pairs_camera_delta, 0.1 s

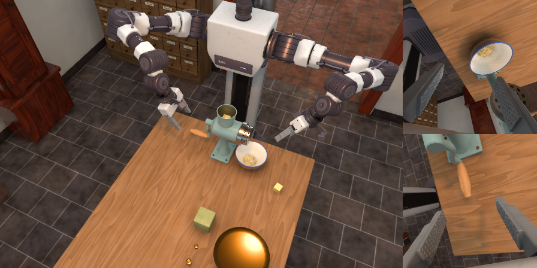R -76 -61 1311, 38 57 73, -41 81 -41, 80. L 331 7 1250, -47 45 76, -75 25 -61, 80. Camera 1149, -1 -62 -79

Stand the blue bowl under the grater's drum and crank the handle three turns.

done
